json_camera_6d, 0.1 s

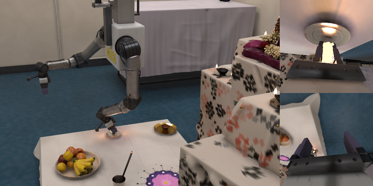R -699 -22 2276, -1 92 39, -36 -37 86, 94. L -190 279 2317, 47 75 46, -26 -38 89, 20. Base. Camera 1199, 1 -92 -39
{"right": {"position": [-0.699, -0.022, 2.276], "rotation": [-0.933, 0.135, -0.334, -0.360, -0.368, 0.857], "gripper": 0.094}, "left": {"position": [-0.190, 0.279, 2.317], "rotation": [-0.842, 0.539, -0.012, -0.257, -0.383, 0.887], "gripper": 0.020}, "base": [0.000, 0.000, 0.000]}

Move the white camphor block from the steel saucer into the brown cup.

{"right": {"position": [-0.699, -0.022, 2.276], "rotation": [-0.933, 0.135, -0.334, -0.360, -0.368, 0.857], "gripper": 0.094}, "left": {"position": [-0.184, 0.258, 2.309], "rotation": [-0.844, 0.536, -0.005, -0.249, -0.384, 0.889], "gripper": 0.015}, "base": [0.000, 0.000, 0.000]}
